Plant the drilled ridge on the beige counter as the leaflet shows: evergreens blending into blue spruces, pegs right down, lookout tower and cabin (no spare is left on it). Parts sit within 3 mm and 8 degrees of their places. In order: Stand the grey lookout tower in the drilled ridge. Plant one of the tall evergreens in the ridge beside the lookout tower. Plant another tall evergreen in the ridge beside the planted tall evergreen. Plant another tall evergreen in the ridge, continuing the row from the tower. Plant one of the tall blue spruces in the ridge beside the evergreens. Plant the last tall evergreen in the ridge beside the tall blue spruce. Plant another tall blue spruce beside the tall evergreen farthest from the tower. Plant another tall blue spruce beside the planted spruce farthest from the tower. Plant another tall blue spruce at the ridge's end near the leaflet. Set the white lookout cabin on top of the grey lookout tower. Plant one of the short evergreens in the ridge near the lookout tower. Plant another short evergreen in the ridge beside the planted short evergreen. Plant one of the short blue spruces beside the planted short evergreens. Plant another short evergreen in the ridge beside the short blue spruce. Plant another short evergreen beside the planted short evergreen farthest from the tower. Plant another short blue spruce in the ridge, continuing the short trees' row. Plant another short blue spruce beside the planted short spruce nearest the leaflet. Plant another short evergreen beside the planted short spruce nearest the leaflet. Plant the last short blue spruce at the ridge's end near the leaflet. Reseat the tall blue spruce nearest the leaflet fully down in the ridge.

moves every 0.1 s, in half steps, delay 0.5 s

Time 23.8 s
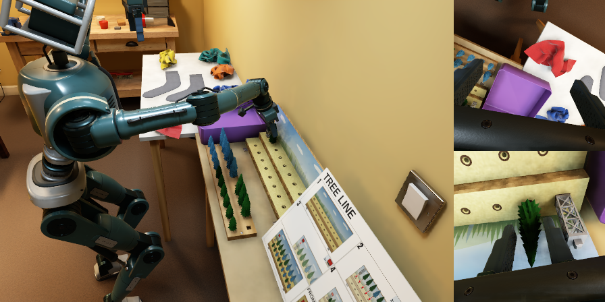C537 R548665503536592511470501595035e487602432 L426581512500600499457500590110e376550562

R467504392500504504500
R467504392499504503500
R467504392499504503500
R467504392500504504500
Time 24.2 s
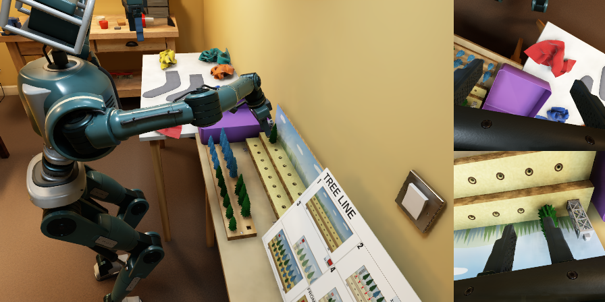C537 R540659488536593510472500596035e488594412 L426581512500600499457500590110e376550562

R464506395500506504500
R461506401
R451506422499504503500e454512425
R448510448
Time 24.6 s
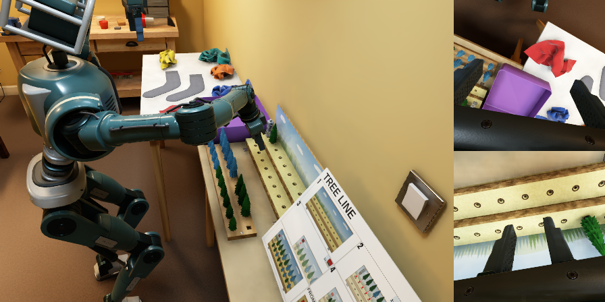C537 R532659465535593510475499597035e484593388 L426581512500600499457500590110e376550562

R463518474
R481524489
R494518496
hold
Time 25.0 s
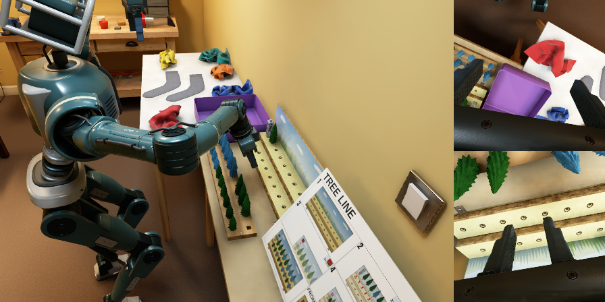C537 R524660443534594509478499598035e474597368 L426581511500600499457500590110e376550562

hold
hold
R501520502
R501542502
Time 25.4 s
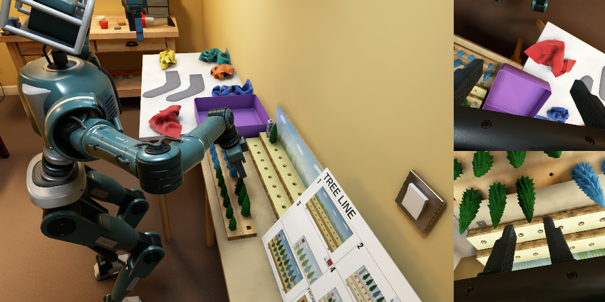C537 R517664438534594508479499598035e471599364 L426581512500600499457500590110e376550562

R501554502502502499500
R503552501502502499497
R501542502
R500528500500500500497
R500514500500498500497
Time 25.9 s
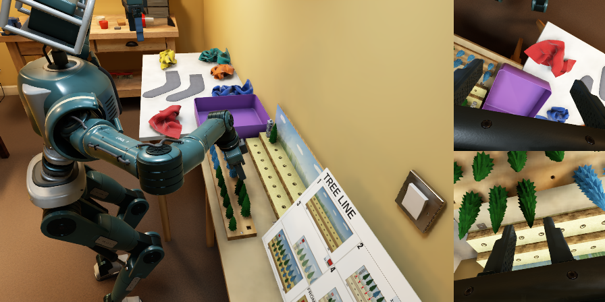C537 R517667438533594508479499598035e472600365 L426581512500600499457500590110e376550562

hold
R500500500500500500497
hold
R500498500500500500497
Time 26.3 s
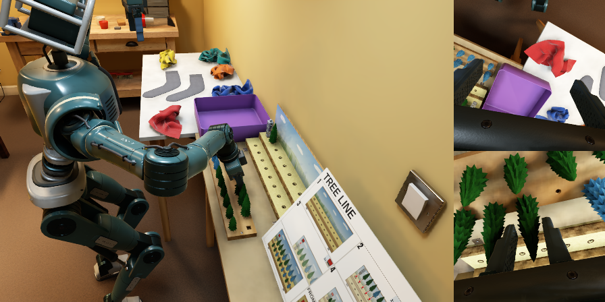C537 R517677438534594508480498598031e474603366 L426581512500600499457500590110e376550562

hold
hold
hold
R500492500
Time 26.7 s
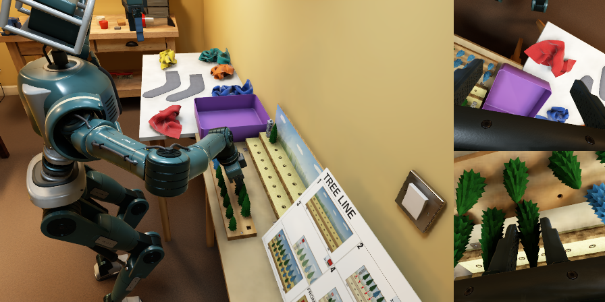C537 R518679438533594509480498598028e474603367 L426581512500600499457500590110e376550562

R500480500
R500468500
R505460502
R528456511
R550456525502498499500
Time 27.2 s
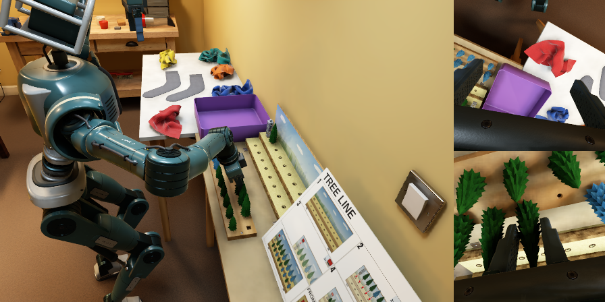C537 R518678438533594509480498598027e473603366 L426581512500600499457500590110e376550562

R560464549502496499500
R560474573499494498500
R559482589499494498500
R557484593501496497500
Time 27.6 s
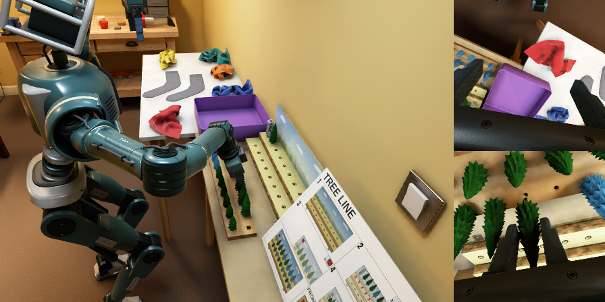C537 R519671439534594509479498598027e473601366 L426581511500600499457500590110e376550562

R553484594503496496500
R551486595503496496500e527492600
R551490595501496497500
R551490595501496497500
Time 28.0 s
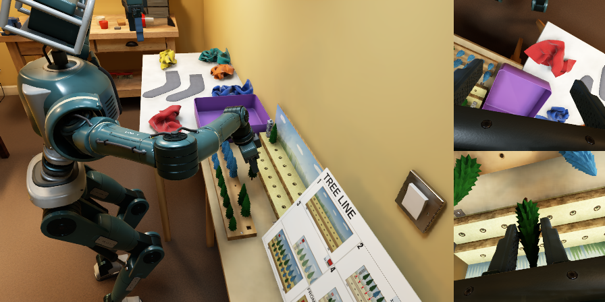C537 R531663451534594510476498597028e482597382 L426581511500600500457500590110e376550562

R548494588501496497500
R542500577501496497500
R529510550
R517516525501498497500
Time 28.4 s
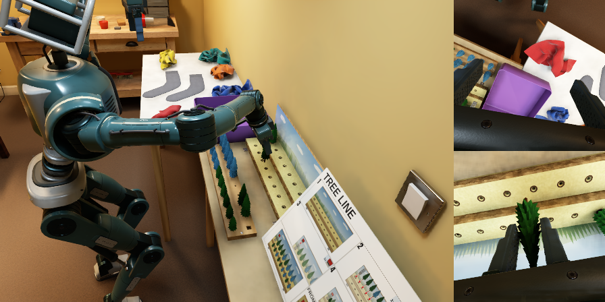C537 R543660472534593512473497596027e488596404 L426581511500600500457500590110e376550562

R506510508
hold
hold
hold
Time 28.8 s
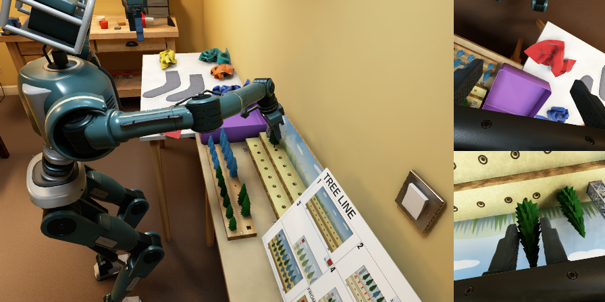C537 R552660490534593513471497596027e489601424 L426581512500600500457500590110e376550562

R502502499
R502504499
R502512499
R502522499
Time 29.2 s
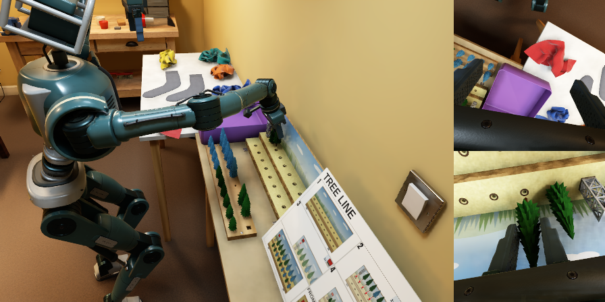C537 R554662492535593514470497595027e489602425 L426581512500600499457500590110e376550562

R502526499
R502522499
R501518497
R500516496
R501512497
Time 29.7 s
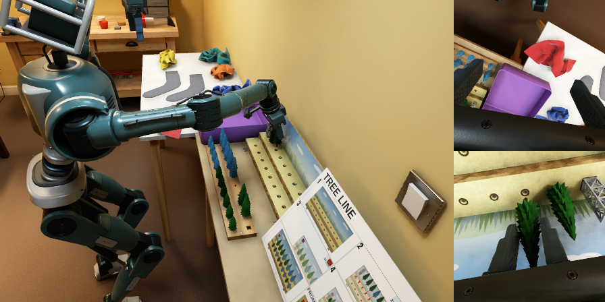C537 R554664492535593514470497595027e489603425 L426581512500600499457500590110e376550562

R501508497500500500500
hold
hold
R501502497500500500508
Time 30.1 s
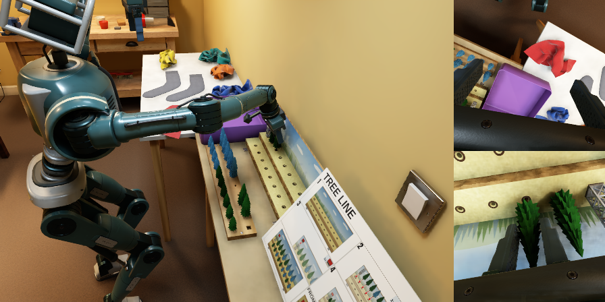C537 R554668492535593514470497595027e489605425 L426581512500600499457500590110e376550562

hold
hold
hold
hold
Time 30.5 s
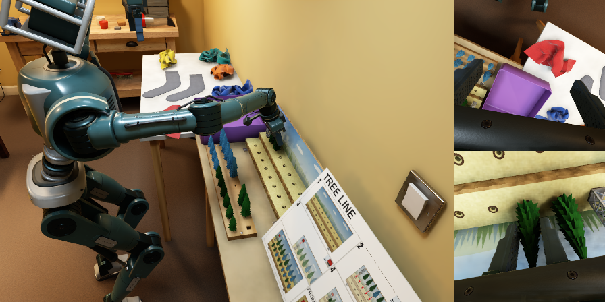C537 R554670492535592515470496595027e489606425 L426581512500600499457500590110e376550562

hold
hold
R489484496
R476468492
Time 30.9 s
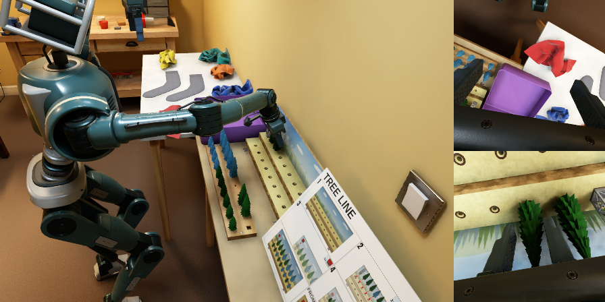C537 R554670491535592515470496595035e489606424 L426581511500600499457500590110e376550562

R454456483498502501500
R436456469498504501500
R439468443498504501500
R451484417499504503500
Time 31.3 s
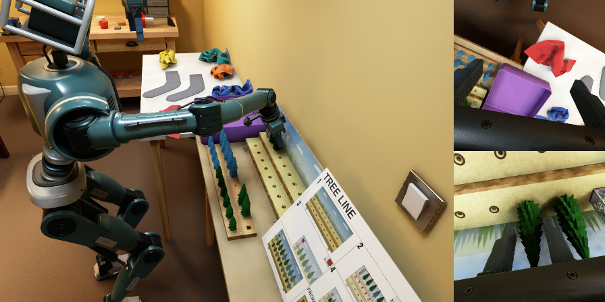C537 R553669491535592515470496595035e489605423 L426581512500600499457500590110e376550562

R463496402499506503500e483482401
R471502396499506503500e477486402
R475504394499504503500e472498402
R476504392499504503500
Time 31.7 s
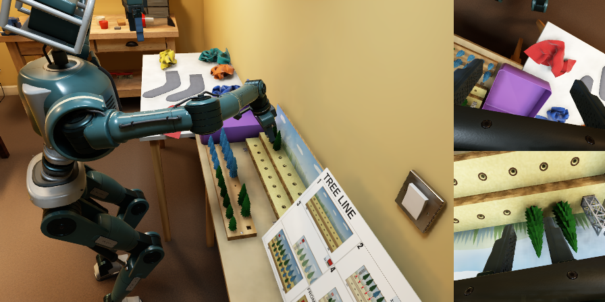C537 R542660484536593513472497596035e489596410 L426581512500600499457500590110e376550562

R476504392499504503500
R475504394497504504500
R473506395497506504500
R468506402
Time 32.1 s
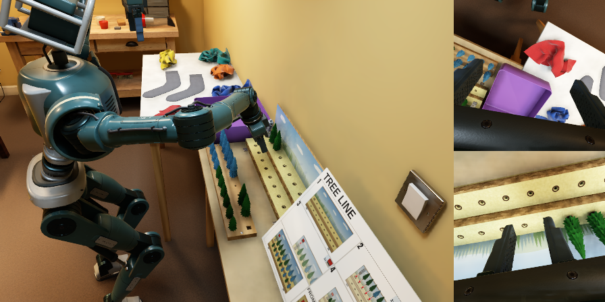C537 R535659462535593512475497597035e484594388 L426581512500600499457500590110e376550562

R457508425498504501500
R452510452
R466516476499502503500
R483522493
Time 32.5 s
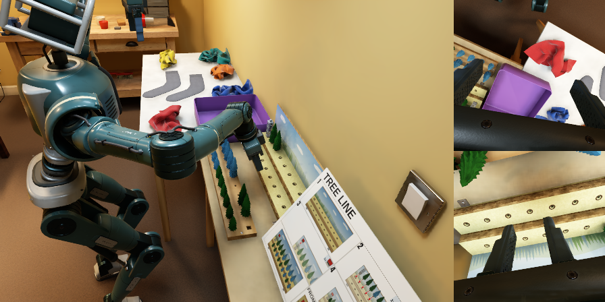C537 R529660438534593510479498598035e474598368 L426581512500600499457500590110e376550562

R493516499
hold
R500500500
hold
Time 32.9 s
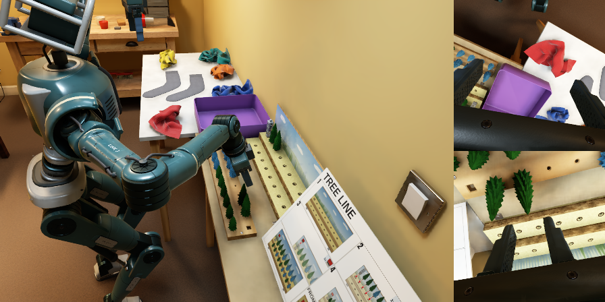C537 R520662426534594509481498598035e464604356 L426581511500600499457500590110e376550562

R501504502
R501520502
R501540502
R503552501499500498500
R503552501499500498497
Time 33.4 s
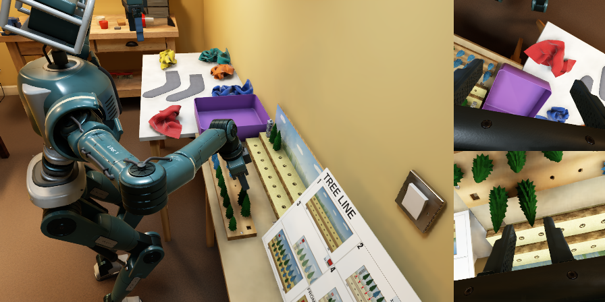C537 R519664426533594508481498598035e464604356 L426581512500600499457500590110e376550562

R500542500
R498528501500500500497
R500514500
R500504500502500499497
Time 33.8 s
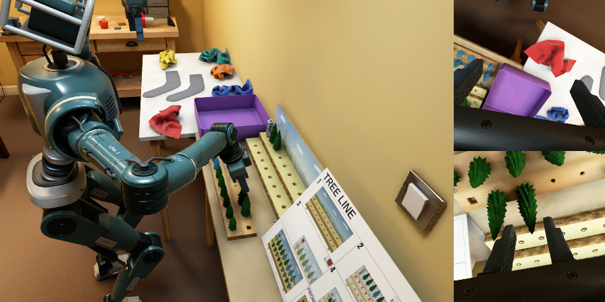C537 R520670427533594508481498598035e466606357 L426581512500600499457500590110e376550562

hold
R500500500500500500497
R500500500
hold
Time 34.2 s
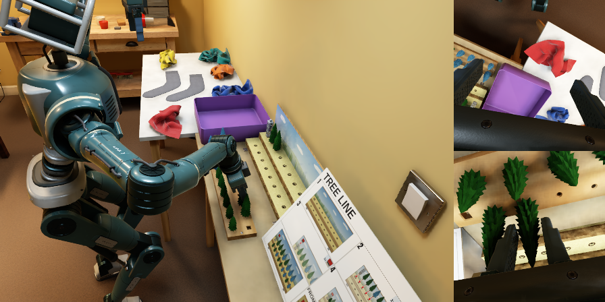C537 R520678427534594508481499598030e467607358 L426581511500600499457500590110e376550562

R500500500500500500497
R500500500
hold
R500498500
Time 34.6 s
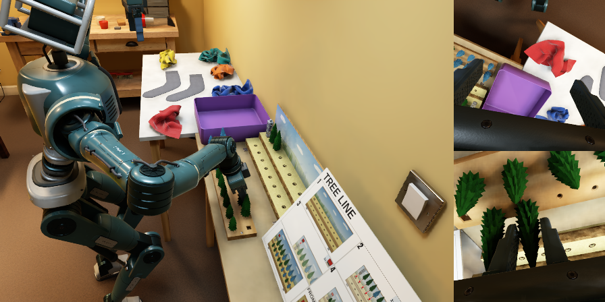C537 R520678427534594508481498598027e467607358 L426581512500600499457500590110e376550562

R500490500
R500480500
R501468502
R505460502
R527456509500498500500
R549456523
R560464551501496502500e546464558
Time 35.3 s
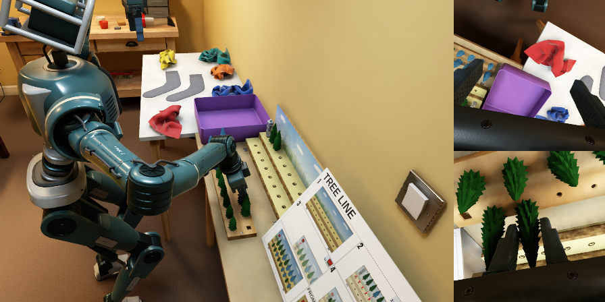C537 R520676427534594508481498598027e466607358 L426581512500600499457500590110e376550562

R563476574
R562480585500496500500
R557484590500496500500
R555486593500496500500
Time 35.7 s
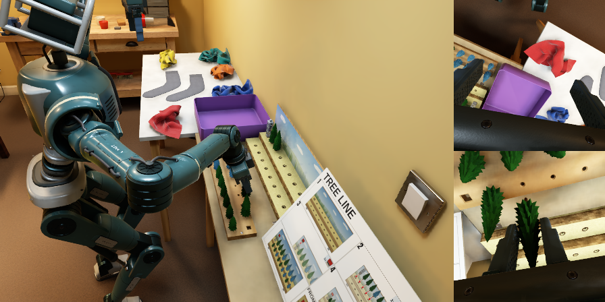C537 R526667429534594509480498598027e468604360 L426581511500600499457500590110e376550562

R554486596502496499500
R553488594502496499500
R552492593501496497500
R548496588501496497500
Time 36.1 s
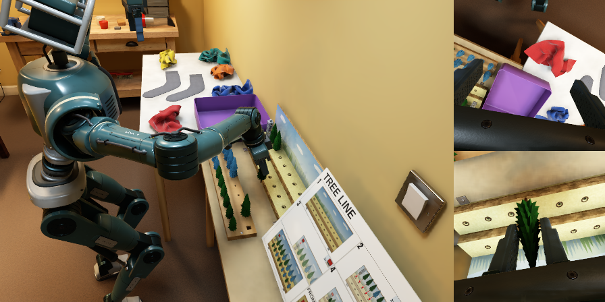C537 R539662447532594510477498597027e481598379 L426581512500600500457500590110e376550562

R543500579500496500500
R530510552500498500500
R514516524
R507512505
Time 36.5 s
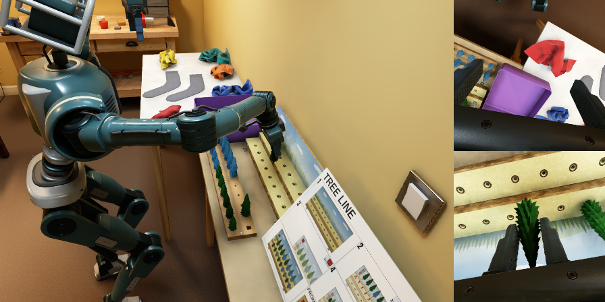C537 R550660468532594512474497597027e488598402 L426581511500600500457500590110e376550562

hold
hold
hold
hold
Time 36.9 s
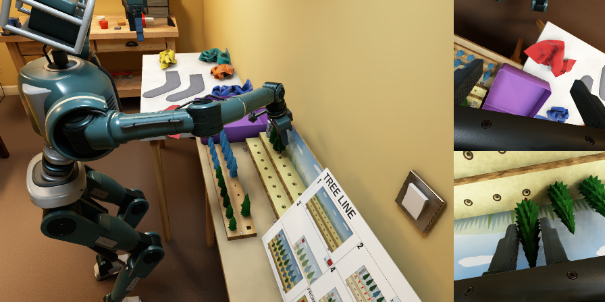C537 R557662480531594512473496596027e490602417 L426581512500600499457500590110e376550562

hold
hold
R501500497
hold
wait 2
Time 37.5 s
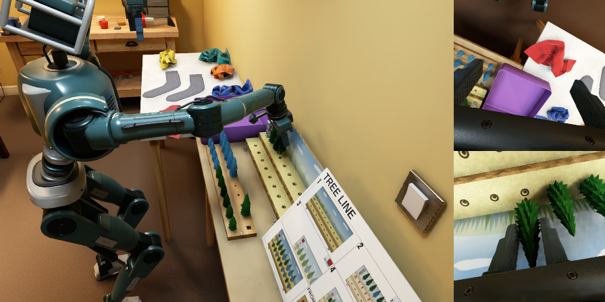C537 R557662480532594512473496596027e490602417 L426581512500600499457500590110e376550562

R500512500
R498524501
R500526500
R502520499
R501518497
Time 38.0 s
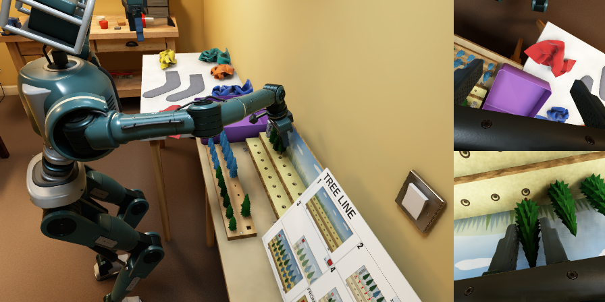C537 R557662480532594512473496596027e490602417 L426581512500600499457500590110e376550562

R501518497
R501514497
R501508497
hold
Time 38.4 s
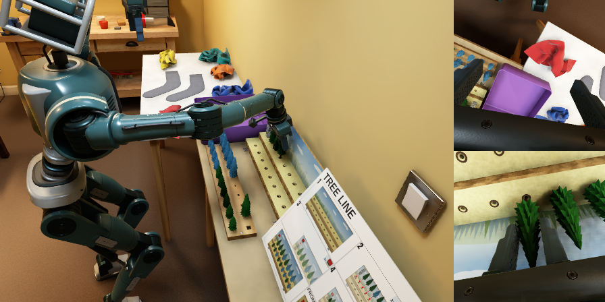C537 R557667480532594513473496596027e490604417 L426581512500600499457500590110e376550562

hold
hold
R501502497497500499508
hold
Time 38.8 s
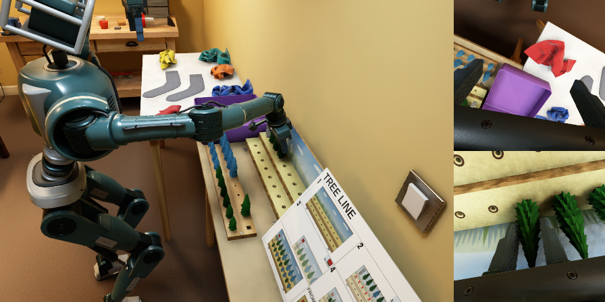C537 R557669480532594513473496596027e490606417 L426581512500600499457500590110e376550562

hold
hold
hold
hold
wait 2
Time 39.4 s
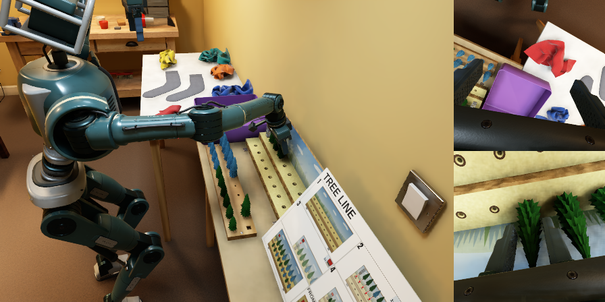C537 R557670479532594512473497596035e490606417 L426581511500600499457500590110e376550562

hold
R499500503
hold
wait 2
R489484496e498482487
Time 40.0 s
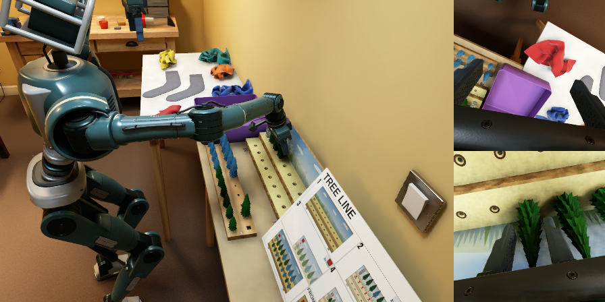C537 R557670480532594512473497596035e490606418 L426581512500600499457500590110e376550562

R473468491e497466470
R446456482
R422456473500502500500
R409468464500504500500
R402486459498504501500
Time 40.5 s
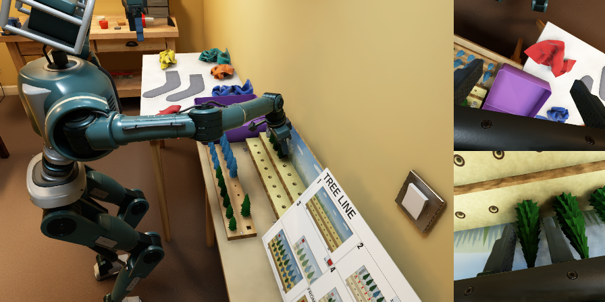C537 R557670480532594512473497596035e490604417 L426581512500600499457500590110e376550562

R398498456498504501500
R400506455
R406512457501504502500e480494441
R419518462e482496455
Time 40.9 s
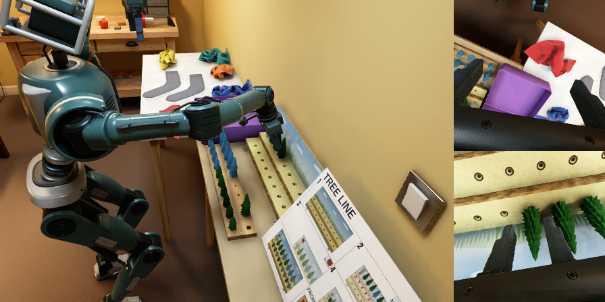C537 R544660475533594512474497596035e488595402 L426581512500600499457500590110e376550562

R446522475498502501500
R474522488
R491516495
hold
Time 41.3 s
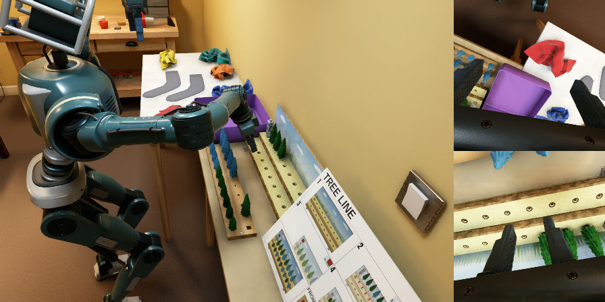C537 R522660466534594511476498597035e483593387 L426581512500600499457500590110e376550562

hold
hold
R500520500
R502542499
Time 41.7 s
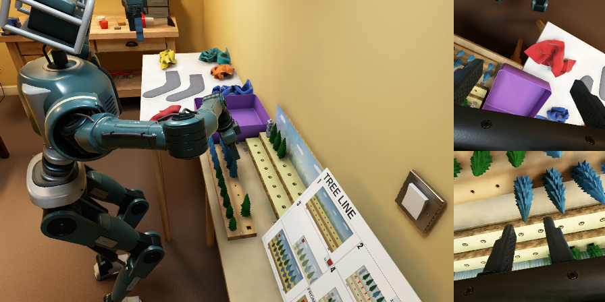C537 R512664461534594510477498597035e482593384 L426581512500600499457500590110e376550562

R502552499
R502552499500500500497
R500542500
R500528500500500500497
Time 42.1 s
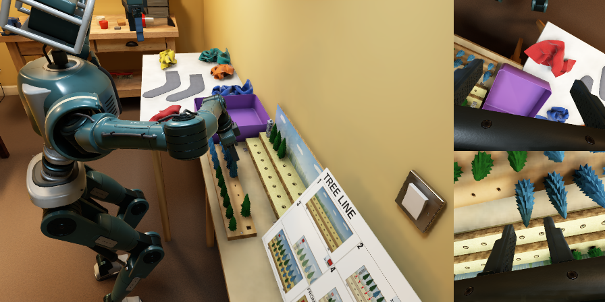C537 R512666461533594509477498597035e482594384 L426581512500600499457500590110e376550562

R500514500500498500497
hold
R500500500500500500497
hold
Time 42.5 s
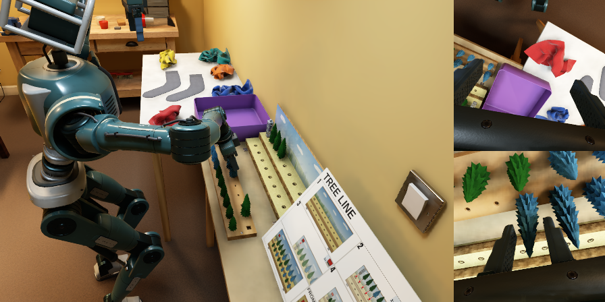C537 R512677461533594509477498597032e484599386 L426581512500600499457500590110e376550562

R500500500500500500497
hold
hold
R500490500
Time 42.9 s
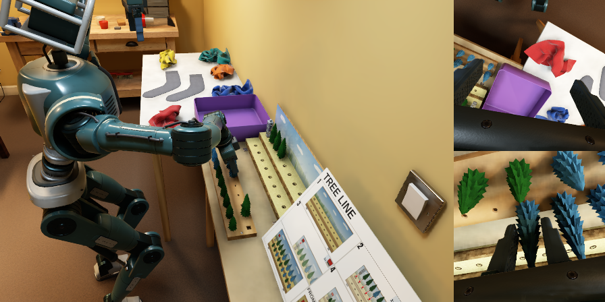C537 R512679461533594509477498597028e484600386 L426581512500600499457500590110e376550562

R500480500
R500470500
R505466502
R528462506
R550462511e501482511
R572466516e505484524
